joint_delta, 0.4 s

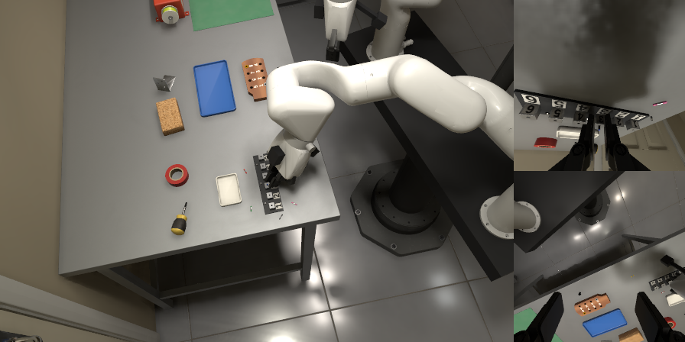R joints 59 -29 -23 122 -9 85 -103, 360 -161 241, 0 3 -100, 60 80 2, 89. L joints 57 60 -52 54 -152 -57 32, 615 28 39, 48 9 -87, -17 98 0, 13. Camera 759 497 1042, -10 -45 -89, -93 36 -8

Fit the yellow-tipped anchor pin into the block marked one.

R500561436486572466484458 L513437486541487476469500
